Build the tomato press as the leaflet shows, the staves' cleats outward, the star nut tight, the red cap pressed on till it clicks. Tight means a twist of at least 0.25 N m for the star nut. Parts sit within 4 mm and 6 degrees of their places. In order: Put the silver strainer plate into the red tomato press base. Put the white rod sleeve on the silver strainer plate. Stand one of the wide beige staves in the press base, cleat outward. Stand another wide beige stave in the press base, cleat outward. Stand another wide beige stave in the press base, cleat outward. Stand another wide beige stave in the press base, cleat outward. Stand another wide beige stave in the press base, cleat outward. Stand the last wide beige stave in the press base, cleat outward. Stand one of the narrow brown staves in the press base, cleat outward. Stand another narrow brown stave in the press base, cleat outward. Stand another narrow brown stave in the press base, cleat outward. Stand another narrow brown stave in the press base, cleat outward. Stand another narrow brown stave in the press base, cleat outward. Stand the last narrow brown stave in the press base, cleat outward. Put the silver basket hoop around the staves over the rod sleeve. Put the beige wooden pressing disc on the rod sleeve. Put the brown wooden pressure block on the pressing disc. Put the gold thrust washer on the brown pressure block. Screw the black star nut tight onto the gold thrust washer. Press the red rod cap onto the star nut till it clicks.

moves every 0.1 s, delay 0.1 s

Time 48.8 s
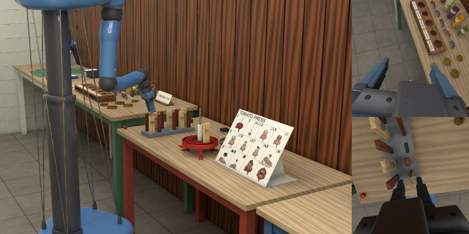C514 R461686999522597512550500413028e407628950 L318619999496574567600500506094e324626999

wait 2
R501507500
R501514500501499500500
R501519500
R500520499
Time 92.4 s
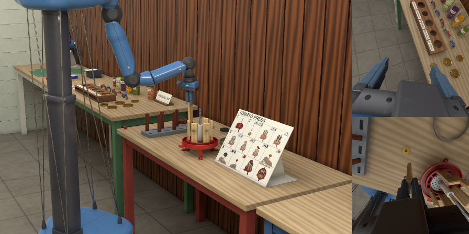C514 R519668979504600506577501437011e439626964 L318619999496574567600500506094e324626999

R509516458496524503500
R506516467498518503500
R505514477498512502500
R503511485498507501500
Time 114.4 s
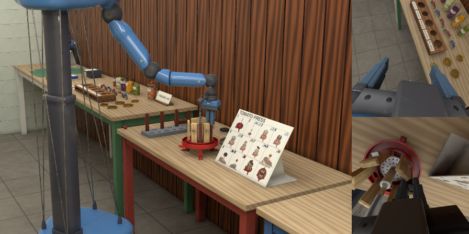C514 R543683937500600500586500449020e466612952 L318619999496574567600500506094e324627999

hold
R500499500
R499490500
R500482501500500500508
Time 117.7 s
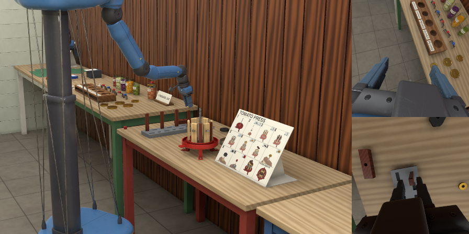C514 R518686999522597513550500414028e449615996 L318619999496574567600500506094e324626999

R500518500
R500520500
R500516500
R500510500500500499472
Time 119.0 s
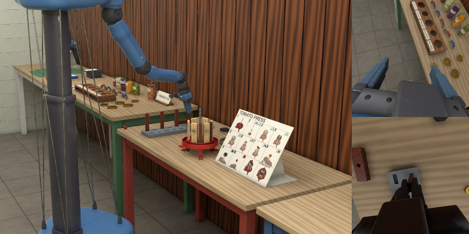C514 R518694999523597513550500414011e450614997 L318619999496574567600500506094e324627999

R500476495500501500500
R498479488500504500500
R496483472500510500500
R495487455500516501500
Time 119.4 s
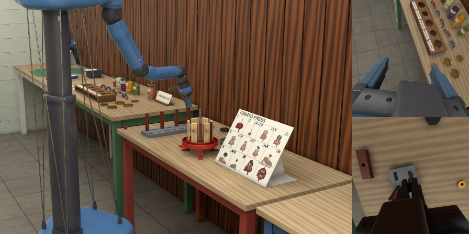C514 R517684999524596512544500410011e445619991 L318619999496574567600500506094e324626999

R494490443500520501500
R492492436499523501500
R491493433499524501500
R491493433499524500500
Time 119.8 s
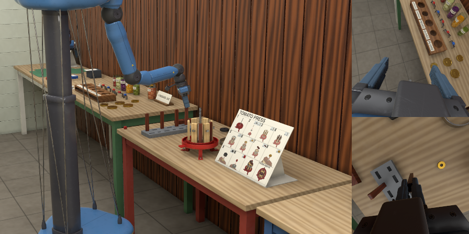C514 R513680999525597504513501401011e434626976 L318619999496574567600500506094e324626999

R491493433499524500500
R491493434499523501500
R490494434500523501500
R489494433500524501500
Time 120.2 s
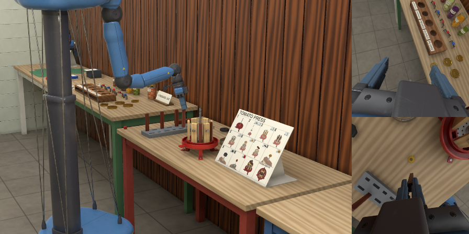C514 R509676997523597495478501403011e423629966 L318619999496574567600500506094e324626999

R489493433499524501500
R490493433499524501500
R490494434499524501500
R492495434499524500500
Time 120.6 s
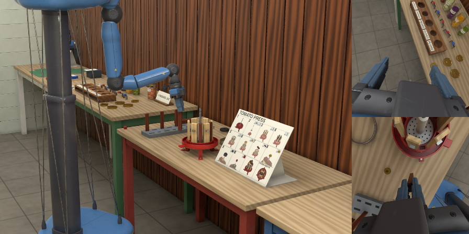C514 R503673968519597488445500417011e415629962 L318619999496574567600500506094e324626999

R496497434499523500500
R501499437499523500500
R510502445498521499500
R517505455497518498500
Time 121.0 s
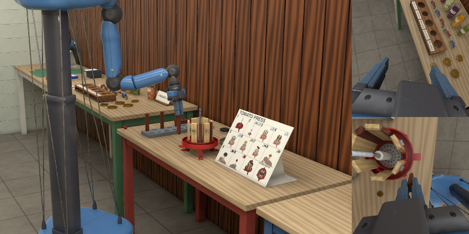C514 R503672941514597482420500440011e417629961 L318619999496574567600500506094e324626999

R522507471497513498500
R523507487498508499500
R520506500
R516505506
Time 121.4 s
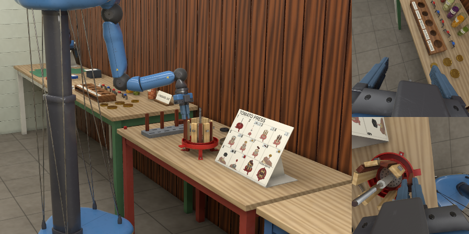C514 R513675934513596477413500451011e427628960 L318619999496574567600500506094e324626999

R513504507
R511503506
R506503504
hold
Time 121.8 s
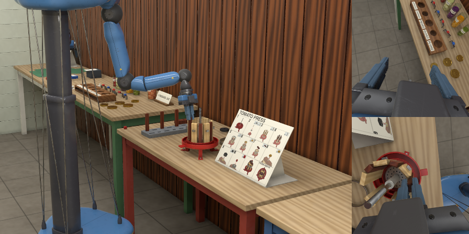C514 R517676936513596477413500451011e430628960 L318619999496574567600500506094e324626999

hold
hold
R499501500
R499503499500501500500
R500505499
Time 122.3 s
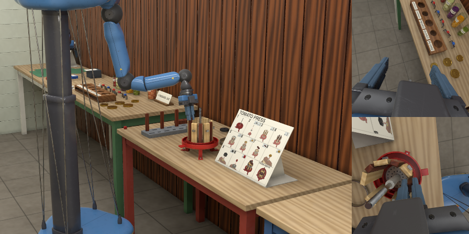C514 R517676936513596477413500451011e430628960 L318619999496574567600500506094e324626999

R500506500
R500506500
R500506500
R500506500
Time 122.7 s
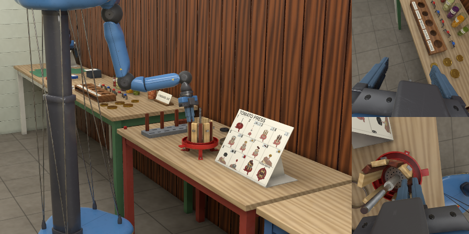C514 R517679936513596477412500452011e430628960 L318619999496574567600500506094e324626999

R500506500
R500506500
R500506500
R500505500
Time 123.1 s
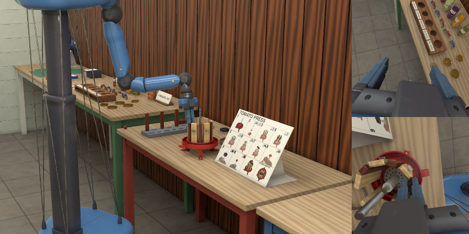C514 R517681936513596477413500452011e430628960 L318619999496574567600500506094e324626999

R500505500
R499504499
hold
R500502500
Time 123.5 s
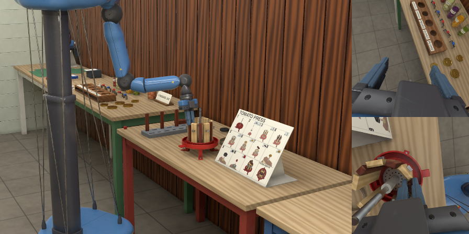C514 R517683936513596477412501452011e430628960 L318619999496574567600500506094e324626999

hold
hold
R500502500500500500510
R500502500500500500509
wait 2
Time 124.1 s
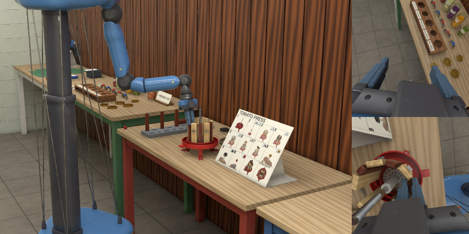C514 R517683936513596477412500452015e430628960 L318619999496574567600500506094e324626999

hold
hold
R500495500
R500485500
